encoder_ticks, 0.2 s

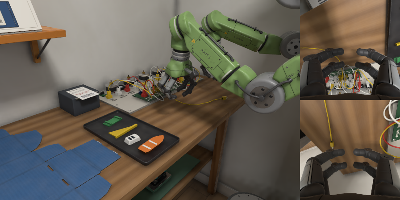R joints -22 -39 96 52 55 -156 104, 400 -119 86, -4 -22 -97, 95 -32 3, 18, tips 18 -18 129, 18 15 128, -18 15 129, -18 -15 128. L joints 2 -34 65 94 83 -165 -33, 405 180 88, 12 -12 -99, 35 93 -7, 27, tips 19 21 130, 18 -21 130, -18 -21 130, -18 21 130. Torso joints 650. Base. Camera -28 831 416, 60 -69 -41, -75 -66 1
1795,1608,3140,2638,2675,268,3231,18,18,-18,129,18,15,128,-18,15,129,-18,-15,128,2072,1662,2785,3120,2993,170,1673,27,19,21,130,18,-21,130,-18,-21,130,-18,21,130,650,0,0,2048

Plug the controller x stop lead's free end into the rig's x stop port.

1771,1500,3118,2704,2633,318,3253,24,18,-20,131,18,20,130,-18,20,131,-18,-20,130,2072,1663,2784,3121,2993,170,1673,26,19,21,130,18,-21,131,-18,-21,130,-18,21,130,650,0,0,2048
